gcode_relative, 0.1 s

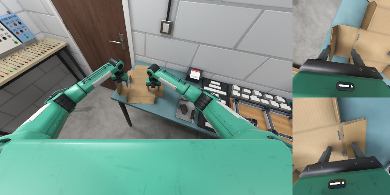R 644 -61 17, 0 -6 -100, -5 -100 6, 70. L 655 197 59, -1 2 -100, -4 -100 -2, 70. Base. Head 0 56. Camera 127 2 671, 56 0 -83, 0 -100 0

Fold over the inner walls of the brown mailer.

T1 G91 G1 X0.0 Y0.0 Z0.0 A0.0 B0.0 C0.0 S69.7
T2 G91 G1 X-0.7 Y-8.3 Z-0.6 A0.8 B0.0 C0.1 S69.5
